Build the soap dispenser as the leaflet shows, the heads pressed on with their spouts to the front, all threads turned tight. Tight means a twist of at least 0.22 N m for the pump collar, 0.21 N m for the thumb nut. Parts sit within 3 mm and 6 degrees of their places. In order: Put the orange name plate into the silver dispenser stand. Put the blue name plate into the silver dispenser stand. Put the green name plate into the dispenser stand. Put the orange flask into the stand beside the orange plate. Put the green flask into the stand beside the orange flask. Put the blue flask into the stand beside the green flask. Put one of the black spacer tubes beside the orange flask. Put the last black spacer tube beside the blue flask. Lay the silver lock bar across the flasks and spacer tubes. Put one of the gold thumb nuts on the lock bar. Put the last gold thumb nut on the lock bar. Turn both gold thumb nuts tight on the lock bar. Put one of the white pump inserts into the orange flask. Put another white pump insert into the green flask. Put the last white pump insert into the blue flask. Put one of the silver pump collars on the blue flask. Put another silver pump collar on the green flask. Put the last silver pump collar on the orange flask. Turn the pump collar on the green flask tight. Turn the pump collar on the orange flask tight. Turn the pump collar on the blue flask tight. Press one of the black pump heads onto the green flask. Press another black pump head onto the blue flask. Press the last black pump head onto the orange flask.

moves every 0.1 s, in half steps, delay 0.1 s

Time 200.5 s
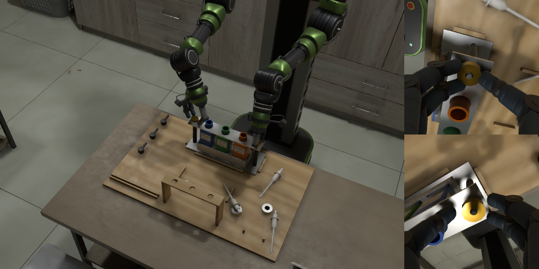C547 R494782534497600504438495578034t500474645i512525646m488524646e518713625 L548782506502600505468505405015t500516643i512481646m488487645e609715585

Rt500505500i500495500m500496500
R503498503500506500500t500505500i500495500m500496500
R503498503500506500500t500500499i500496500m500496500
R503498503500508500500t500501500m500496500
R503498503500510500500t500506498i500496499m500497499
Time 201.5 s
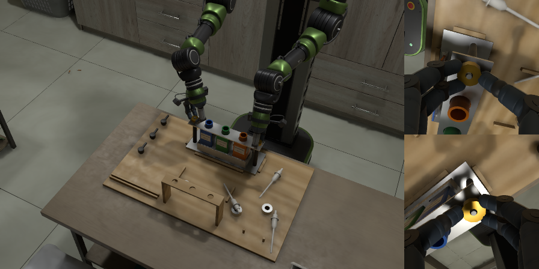C547 R494782534498600505452495587016t500483644i512516646m488517646e519713627 L548782506502600505468505405015t500516643i512481646m488487645e609715585

Lt500476489i500528487
Rt500525488i500481492
R503496503t500524488m500481492
Ri500482492
R503496503500504500500t500523489
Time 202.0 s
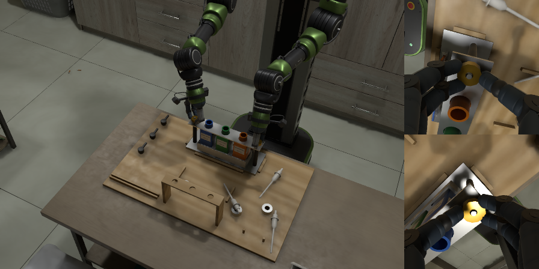C547 R494782534498600505457495590016t500483644i512515646m488517646e519714628 L548782506502600505468505405015t500516644i512481646m488487645e609715585

R503496503500524500500 Lt500477489m500515493
R502496502500542500500
R503496503500540500500
R503496503 Lt500478490i500527487m500514494
R505496503500510500500
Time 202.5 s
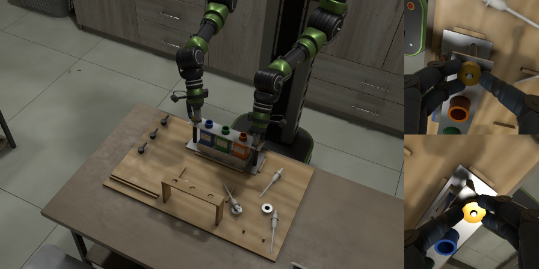C547 R493782534499600505475495597016t500483644i512514646m488517646e521714629 L548782506502600505468505405015t500516644i512481646m488487645e609715585

Ri500484493
hold
R505496503500506500500
R505496503500526500500
R503496503500544500500
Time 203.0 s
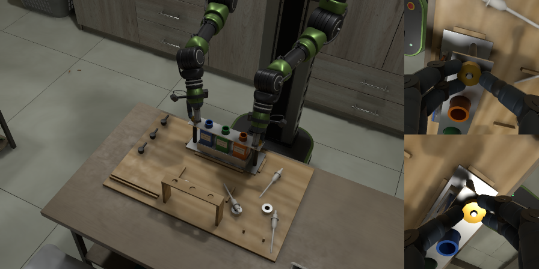C547 R493782534499600505479495598016t500483644i512514646m488518646e521715630 L548782506502600505468505405015t500516644i512481646m488487645e609715585

R505496503500542500500
hold
Ri500487494m500478491
hold
Rt500522490i500489495
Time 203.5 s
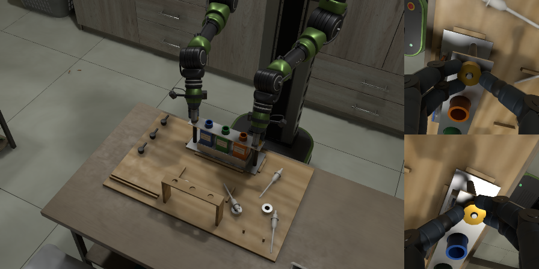C547 R492782534500600505497495600015t500484644i512512645m488519646e522715631 L548782506502600505468505405015t500516644i512481646m488487645e609715585

Rt500517493i500492496m500483493
R509496504500498500500t500506498i500497499m500494498
R509496504500496500500t500499500i500501500m500501500
R509496504502490500500t500498500i500502500m500502500
R512494503502480500500t500497500i500503500m500503500
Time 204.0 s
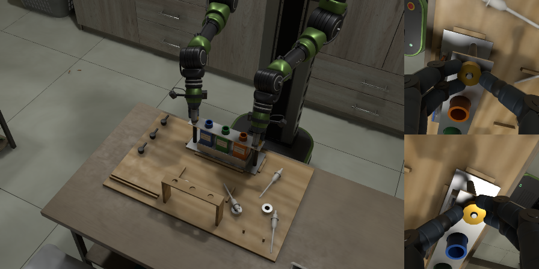C547 R493782534500600505494495600020t500480644i512514645m488521646e522715631 L548782506502600505468505405015t500516644i512481646m488487645e609715585

R512496503502454500500t500497500i500504500m500504500
R510496502500430500500t500494500i500510500
R507498504500412498500t500493500i500511500
R506498501498412498500t500496501i500511501
R504500501500436498500t500499501i500504501m500501500
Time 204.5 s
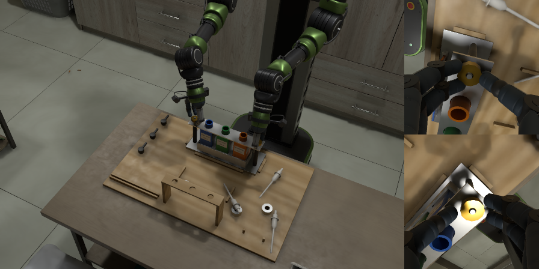C547 R494782535497600505445495583035t500473645i512526646m488524647e519713627 L548782506502600505468505405015t500516644i512481646m488487645e609715585

R504498499498466500500i500500501
hold
hold
hold
R502498502502502500500t500504500i500495500m500496500
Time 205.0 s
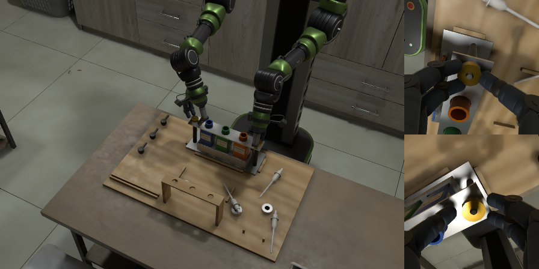C547 R494782535497600504438495578034t500474645i512525647m488525647e518713626 L548782506502600505468505405015t500516644i512481646m488487645e609715585

R502498502502504500500t500505500m500495500
R502498502502506500500t500505500i500494500m500495500
R504498501500506500500t500505500i500494500m500495500
R504498501500508500500t500505500i500495500m500495500
R504498501500510502500t500503499i500498499m500498499
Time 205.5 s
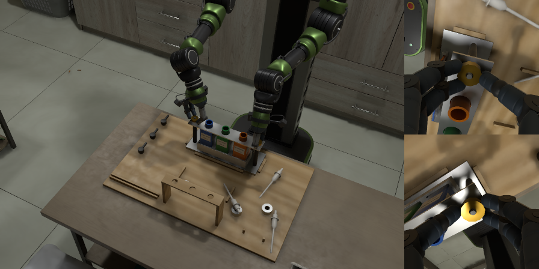C547 R494782535498600505441495580022t500480646i512518647m488519647e518713626 L548782506502600505468505405015t500516644i512481646m488487645e609715585

R502498502500512502500t500513494i500490496m500490496 Lt500479491i500528486
R502498502500514502500t500523488i500482492m500482492
R502496502500522500500t500524488i500481492m500481492
R502496500500528500500t500526486i500480491m500479491
R502496502498524500500t500526486i500480491
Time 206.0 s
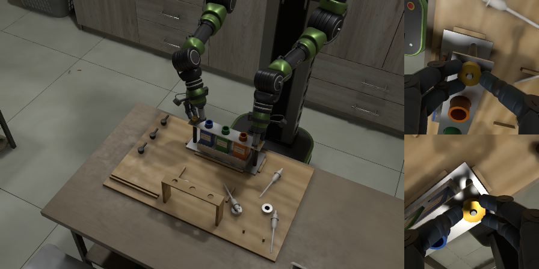C547 R494782535498600506452494587017t500483644i512516646m488517646e519713627 L548782506502600505468505405015t500516644i512482646m488487645e609715585

Rt500527486i500479491m500478491
hold
hold
R502496502500524500500
R502494502500544500500
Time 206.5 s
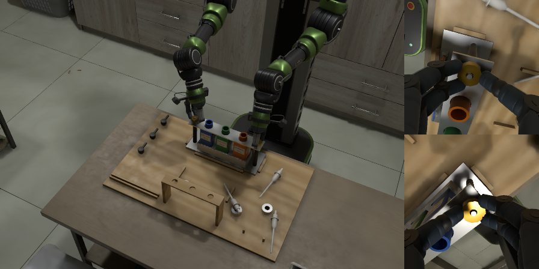C547 R494782534498600505459495591016t500483643i512515646m488517646e520714628 L548782506502600505468505405015t500516644i512482646m488487645e609715585

R502494502500542500500
R503496503500526500500
Rt500526487m500477490
R505496503
hold
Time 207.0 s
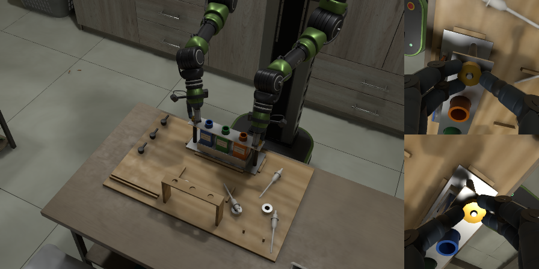C547 R493782534499600505476495597015t500484643i512514645m488517646e521714629 L548782506502600505468505405015t500516644i512482646m488487645e609715586

R505496503500506500500
R505496503500526500500
R503496503500544502500t500525488i500482492
R503496503500542502500
R505496503
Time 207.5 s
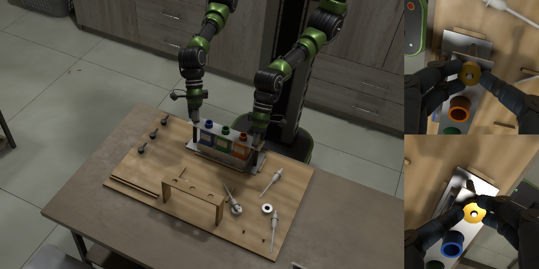C547 R493782534500600505493495600015t500483644i512513645m488518646e522715630 L548782506502600505468505405015t500516644i512482646m488487645e609715586

Ri500485493m500476489
hold
Rt500523489i500488494
Rt500517493i500491496m500482493
Rt500506498i500497499m500493498
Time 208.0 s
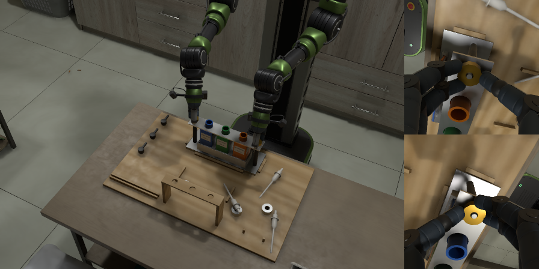C547 R492782534500600505497495600015t500483644i512512645m488519646e522715630 L548782506502600505468505405015t500516644i512482646m488487645e609715586

R509496504500496498500t500499500i500501500m500501500
R509496504500488498500t500498500i500502500m500502500
R510496502500478498500t500497500i500503500m500503500
R512496503500456500500t500497500i500504500m500504500
R510496502502432500500t500494500i500510500m500504500
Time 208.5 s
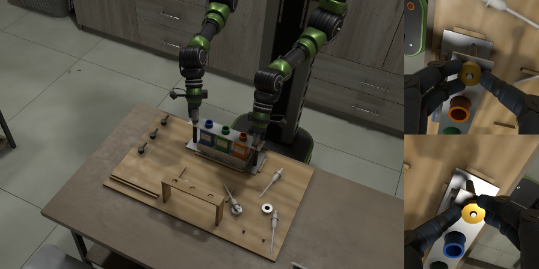C547 R493782535499600505481495598024t500479644i512516646m488523647e521715630 L548782506502600505468505405015t500517644i512482646m488487645e609715586

R509498504500414500500t500493501i500512500
R506498501500410500500t500496501i500512500
R504500501498436500500t500499501i500505501
R502498498500466500500i500500501
hold
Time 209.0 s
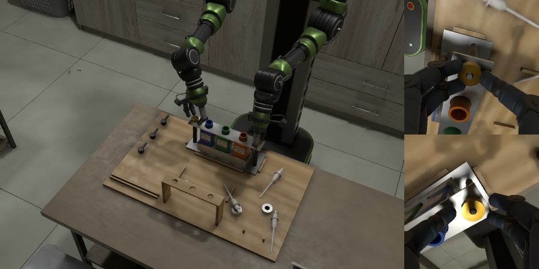C547 R494782535497600504439495579035t500474645i512527646m488525647e518713626 L548782506502600505468505405015t500517644i512482646m488487645e609715585

R502498502500498500500i500498500
hold
hold
R503498503500502500500t500504500i500496500m500496500
R503498503500504500500t500505500i500490500m500495500
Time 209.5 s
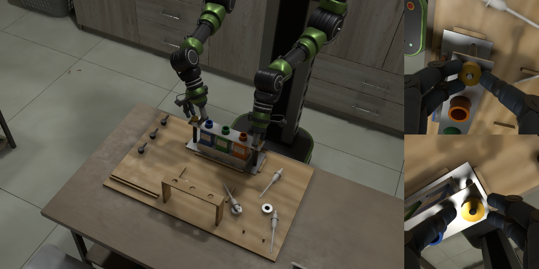C547 R494782535497600504438495578033t500475645i512525647m488524647e518713626 L548782506502600505468505405015t500517644i512482646m488487645e609715585

R503498503500506500500i500495500m500495500
R502498500500506500500t500505500i500495500m500495500
R502498500500508500500t500505500i500496500m500495500
R502498500500510500500t500502499i500498499m500498499
R502498500500512500500t500513494i500490496m500491496
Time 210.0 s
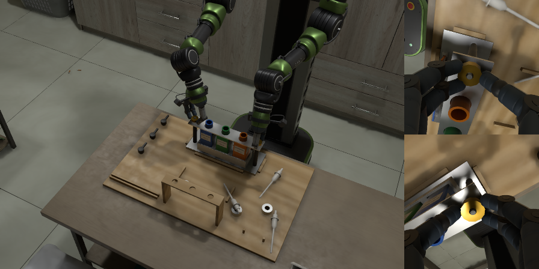C547 R494782535498600505442495581021t500480646i512518647m488518647e518713626 L548782506502600505468505405015t500517644i512482646m488487645e609715585

R502498500500514500500t500523488i500482492m500482492
R502496500500522500500t500527486i500479491m500479491
R502496502500528502500t500527486i500479491m500478491
R502494502500524502500i500478491 Lt500480492m500513494
Ri500479491
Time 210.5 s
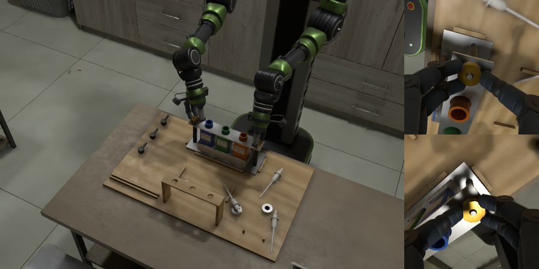C547 R494782535498600505456494590016t500483644i512515645m488516645e519714628 L548782506502600505468505405015t500517644i512482646m488487645e609715585

hold
hold
R503496503500524500500
R502496502500542500500
R502496502500542500500
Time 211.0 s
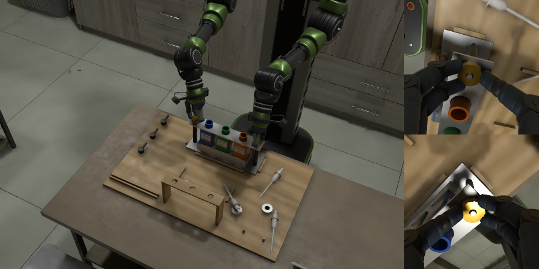C547 R493782535498600506466494594015t500483643i512514645m488516646e520714629 L548782506502600505468505405015t500517644i512482646m488487645e609715586

R503496503 Lt500481492i500526486m500512495
hold
Rt500526487i500482491m500478490
hold
Rt500520491i500486494m500483493 Lt500485494i500521491m500509496
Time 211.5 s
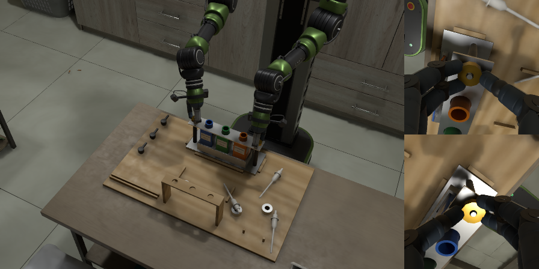C547 R493782534499600506476494597015t500483643i512514645m488517646e521714629 L548782506502600505468505405015t500517644i512482646m488487645e609715586

Rt500507497i500495498m500494498 Lt500495499i500507498m500503499
Rt500499500i500501500m500501500 Lt500501500i500499500m500499500
R505496503t500498500i500502500m500502500 Lt500502500i500498500m500498500
Rt500497500i500503500m500503500 Lt500503500i500498500m500497500
Rt500497500i500504500m500504500 Lt500504500i500497500m500497500
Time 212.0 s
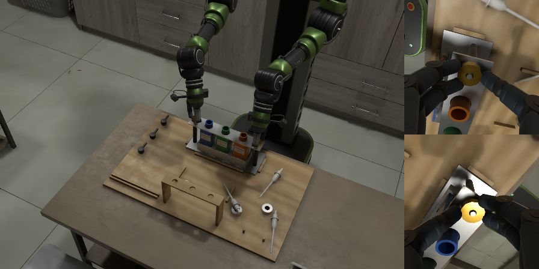C547 R493782535499600506476494597022t500479644i512517646m488520646e521714629 L548782506502600505468505405022t500520645i512479646m488483646e609715585

Rt500494501i500508500m500505500 Lt500506500i500495500m500492500
Rt500495501i500509500 Li500497500m500491500
Rt500497501i500508500m500503500 Lt500504501m500491501
Rt500499501i500503501 Lm500497501
Ri500500501
